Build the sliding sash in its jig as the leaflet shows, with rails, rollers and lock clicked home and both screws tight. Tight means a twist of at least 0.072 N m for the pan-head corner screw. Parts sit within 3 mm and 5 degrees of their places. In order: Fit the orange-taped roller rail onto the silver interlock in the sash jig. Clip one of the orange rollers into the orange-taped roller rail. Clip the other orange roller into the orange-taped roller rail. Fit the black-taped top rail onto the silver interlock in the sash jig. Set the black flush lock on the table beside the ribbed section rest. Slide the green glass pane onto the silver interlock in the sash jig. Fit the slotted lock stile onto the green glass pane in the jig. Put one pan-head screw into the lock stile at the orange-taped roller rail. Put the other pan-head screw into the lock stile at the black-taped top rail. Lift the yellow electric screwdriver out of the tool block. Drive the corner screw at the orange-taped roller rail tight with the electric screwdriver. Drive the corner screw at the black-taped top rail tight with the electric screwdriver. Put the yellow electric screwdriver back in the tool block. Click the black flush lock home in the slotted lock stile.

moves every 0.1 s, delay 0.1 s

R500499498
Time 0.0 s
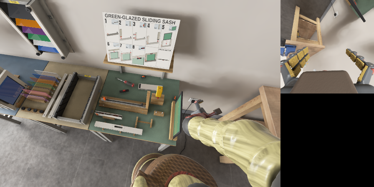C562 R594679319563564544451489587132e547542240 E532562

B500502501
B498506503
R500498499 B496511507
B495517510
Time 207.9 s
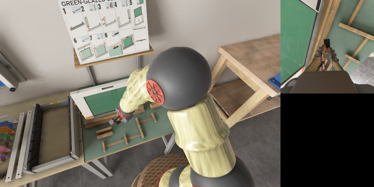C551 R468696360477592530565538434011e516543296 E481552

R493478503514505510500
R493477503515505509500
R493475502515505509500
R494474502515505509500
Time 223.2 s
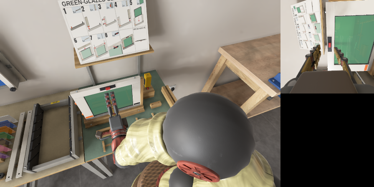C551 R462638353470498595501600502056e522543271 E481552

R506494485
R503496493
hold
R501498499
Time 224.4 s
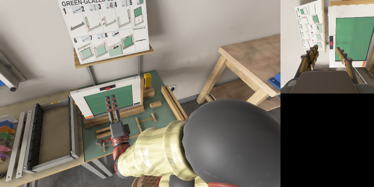C551 R464635346470498595501600502070e526542268 E481552

done
